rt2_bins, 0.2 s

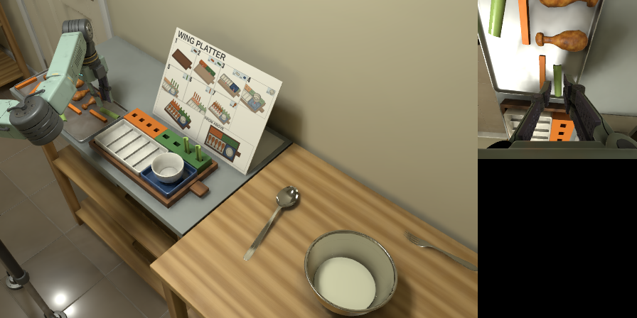R 605 -137 65, 2 -11 -99, 99 11 0, 21. Base. Camera 28 -1244 1035, 51 45 -74, 66 -75 0

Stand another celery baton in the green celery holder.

0 128 130 127 128 128 134 209 128 128 128
